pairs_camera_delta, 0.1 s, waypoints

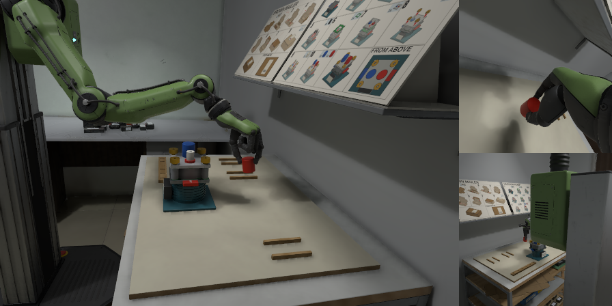R 51 17 763, 10 97 24, 92 0 -39, 17, tips 16 24 124, 16 67 125, 7 45 62, -10 43 56. Base. Camera 1193, 7 -95 -30

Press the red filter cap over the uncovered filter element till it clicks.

position x=+0 y=+0 z=+1 rotation rx=+0.2 ry=-0.3 rz=+0.8 grip=-15 thumb thumb_x=+2 thumb_y=+18 thumb_z=-5 index index_x=+1 index_y=-17 index_z=-5 middle middle_x=+0 middle_y=-1 middle_z=+1 ring ring_x=+0 ring_y=-1 ring_z=+0 | base forward=+0 left=+0 turn_left=-8.0
